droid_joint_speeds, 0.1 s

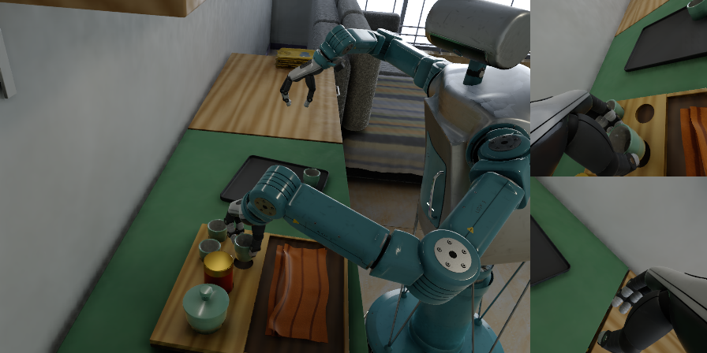R joints 114 68 -82 125 -111 80 -122, 530 -280 151, 0 0 -100, 100 0 0, 39, tips 15 20 125, 21 74 125, 4 74 125. L joints 79 57 -50 84 92 -73 -30, 610 323 72, 0 -1 -100, -64 77 0, 36, tips 16 -21 124, 21 -72 125, 4 -71 125. Torso joints 154. Base. Camera 539 1007 659, 5 -85 -52, -99 -10 6

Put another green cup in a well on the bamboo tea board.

[0.00, 0.00, 0.00, 0.00, 0.00, 0.00, 0.00, 0.59, 0.000, 0.000, 0.000, 0.000, 0.000, 0.000, 0.000, 0.000, 0.000, -0.01, 0.02, 0.01, 0.01, 0.01, -0.01, -0.01, 0.78, 0.000, 0.000, 0.000, 0.000, 0.000, 0.000, 0.000, 0.000, 0.000, 0.000, 0.000, 0.000, 0.00]
